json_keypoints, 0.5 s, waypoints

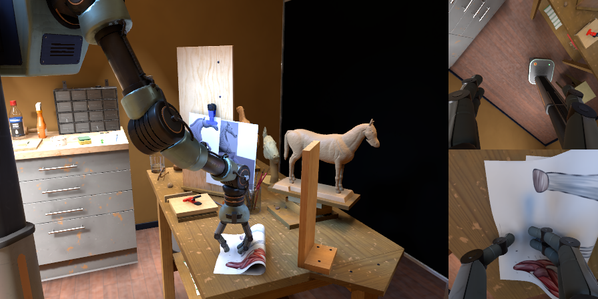R 307 -461 795, 0 1 -100, 40 -92 -1, 23, tips 0 -23 144, 12 16 145, -12 18 145. L 312 330 1376, 0 0 -100, 0 -100 0, 126, tips 0 75 145, 12 -74 147, -12 -74 147. Camera -561 -846 1353, 87 42 -25, 43 -90 -1
{"right": {"points": [307.1, -462.1, 915.4, 298.1, -441.7, 795.5, 315.2, -480.7, 795.2], "thumb": [0.0, -22.7, 144.4], "index": [11.5, 15.9, 144.7], "middle": [-11.5, 18.1, 144.8]}, "left": {"points": [312.1, 329.8, 1496.2, 312.0, 256.5, 1376.4, 312.0, 402.6, 1376.1], "thumb": [0.0, 75.2, 145.4], "index": [11.5, -74.1, 146.5], "middle": [-11.5, -74.1, 146.5]}}

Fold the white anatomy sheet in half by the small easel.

{"right": {"points": [307.8, -465.9, 910.6, 296.9, -441.3, 790.6, 318.3, -490.0, 790.5], "thumb": [0.0, -26.7, 145.7], "index": [11.5, 26.0, 147.0], "middle": [-11.5, 26.0, 147.1]}, "left": {"points": [313.4, 327.5, 1496.4, 313.3, 254.6, 1376.4, 313.3, 400.7, 1376.5]}}
